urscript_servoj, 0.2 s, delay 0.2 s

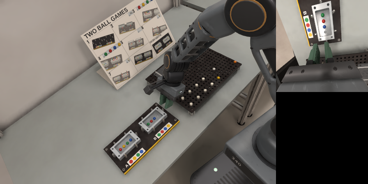R joints 75 27 121 39 36 -118, 226 -359 53, 37 6 -93, 16 -99 0, 17. Torso joints 503. Base. Camera 459 50 751, -19 -59 -78, -83 52 -19
servoj([1.3132, 0.4730, 2.1161, 0.6821, 0.6261, -2.0518])
rq_move(208)
set_torso([0.503])
set_base([0.000, 0.000, 0.0000])

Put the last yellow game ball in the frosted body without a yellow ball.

servoj([1.5841, 0.4359, 2.1833, 0.6094, 0.6872, -2.2575])
set_base([0.000, 0.000, 0.0005])
